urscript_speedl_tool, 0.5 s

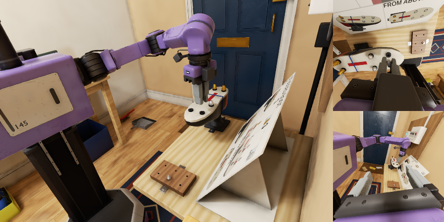R -361 120 295, 67 15 73, 71 -41 -57, 94. L 76 291 553, -1 100 0, -83 -1 -56, 14. Camera 1293, -7 50 86, 99 14 0

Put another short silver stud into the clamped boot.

speedl(in_tool([0.000, 0.000, 0.000, 0.00, 0.00, 0.00]), a=5) # right
rq_move(0) # right
speedl(in_tool([0.002, 0.001, 0.063, 0.01, 0.01, 0.00]), a=5) # left
rq_move(229) # left
